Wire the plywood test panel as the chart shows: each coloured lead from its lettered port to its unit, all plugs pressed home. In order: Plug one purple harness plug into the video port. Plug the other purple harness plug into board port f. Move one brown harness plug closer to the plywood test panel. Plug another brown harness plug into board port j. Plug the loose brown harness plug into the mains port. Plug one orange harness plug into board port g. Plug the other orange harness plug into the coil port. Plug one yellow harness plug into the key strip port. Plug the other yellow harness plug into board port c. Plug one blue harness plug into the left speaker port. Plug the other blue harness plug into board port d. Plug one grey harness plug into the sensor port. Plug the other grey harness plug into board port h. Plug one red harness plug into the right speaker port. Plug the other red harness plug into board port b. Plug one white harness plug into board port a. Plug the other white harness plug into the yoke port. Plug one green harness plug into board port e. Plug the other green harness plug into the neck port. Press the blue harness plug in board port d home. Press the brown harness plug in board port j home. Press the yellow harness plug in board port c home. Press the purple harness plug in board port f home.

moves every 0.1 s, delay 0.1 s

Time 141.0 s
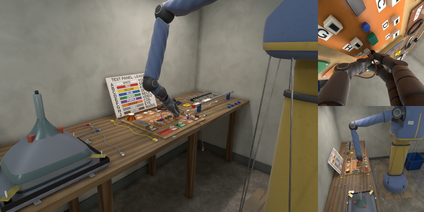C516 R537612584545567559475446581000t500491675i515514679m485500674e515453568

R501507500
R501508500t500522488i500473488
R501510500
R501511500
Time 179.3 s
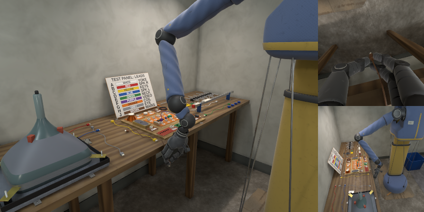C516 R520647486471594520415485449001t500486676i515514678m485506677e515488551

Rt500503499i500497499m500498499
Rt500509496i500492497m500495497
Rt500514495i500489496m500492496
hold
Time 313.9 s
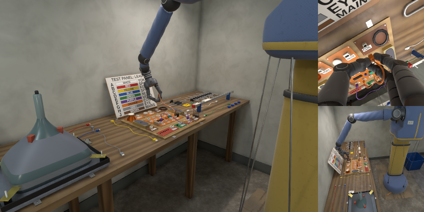C516 R501600624537590478590470530000t500490675i515515679m485500673e525434580

R501501499
hold
hold
R499504500501500499500
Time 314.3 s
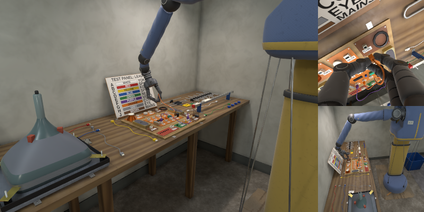C516 R501600624537590478591470530000t500490675i515515679m485500673e525434580

R498508500502500498500
R496514499504500496500
R495517499506501495500
R496518497505501496500
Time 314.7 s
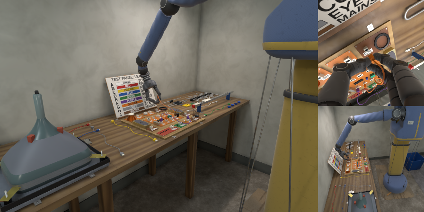C516 R499605624541589482589464528000t500490675i515515679m485500673e522443577

R499515498503500498500
R502510498
R503507498
hold
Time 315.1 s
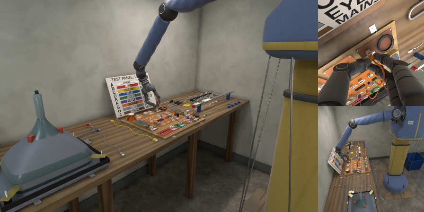C516 R499610624543589484588462527000t500490675i515515679m485500673e521449574

hold
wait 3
R502499499
hold
hold
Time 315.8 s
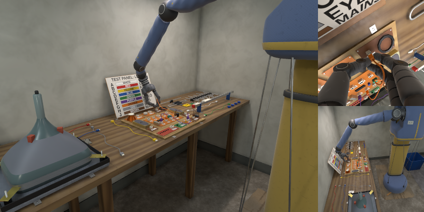C516 R499610624543589485588462527000t500490675i515515679m485500673e521448575

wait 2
R502501499
R503502498
R503503498
R503503499
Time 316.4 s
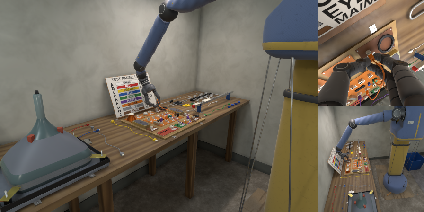C516 R500611623543589484588462527000t500490675i515515679m485500673e521449574

R502503499
R502503499
R502503499
R502503500
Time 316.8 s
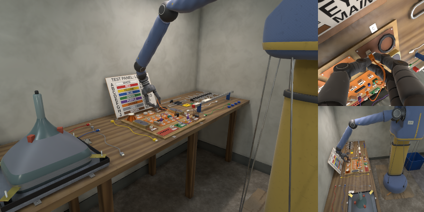C516 R500612623543589485588462527000t500491674i515514679m485500674e521450574

R501500499
R501499499
hold
hold
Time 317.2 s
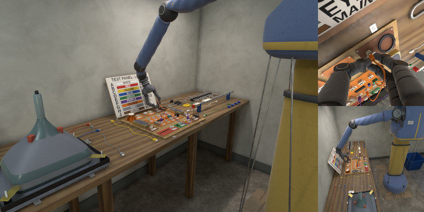C516 R500612623543589485588462527000t500491674i515515680m485500674e521449574

hold
hold
R502502500
R502504500
R502505499
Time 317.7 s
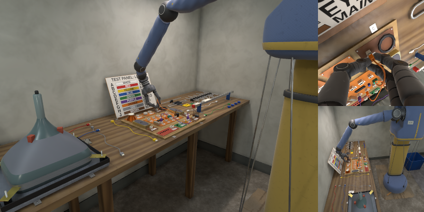C516 R500612623543589485588462527000t500491674i515515680m485500674e521450574

R501507499
R501508499
R502508499
R502509499
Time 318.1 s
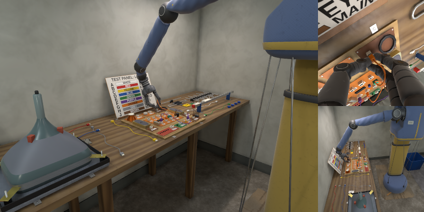C516 R500613623543589485588462527000t500491674i515515680m485500674e520452573

R502508499
hold
R502506499
hold
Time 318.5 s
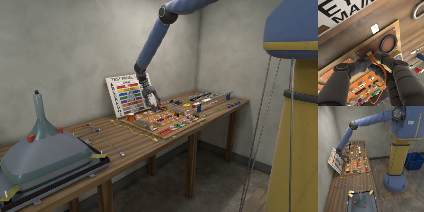C516 R500614623543589485588462527000t500492674i515515680m485500674e520453573

hold
R502504500
R502502500
R502500499
R502499499
Rt500512493i500481491m500497498
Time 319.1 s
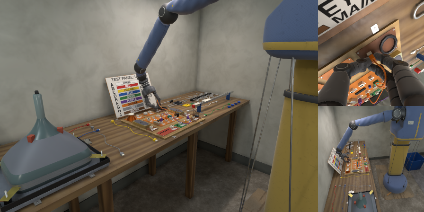C516 R500614623543589485588462527000t500491674i515515680m485500674e520452573

Rt500497500i500496496m500512503
Rt500486502i500506498m500519504
Rt500484503i500508499m500520504
Rt500485503i500508500m500514503
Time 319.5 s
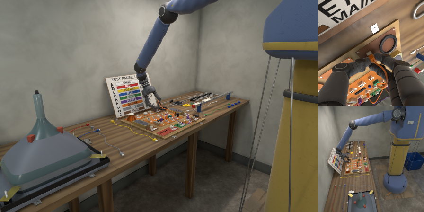C516 R500614623543589485588462527009t500483675i515518678m485513677e520451574

Rt500494501i500505500m500507501
Rt500499500i500501500
Rt500501500
R502500500
hold
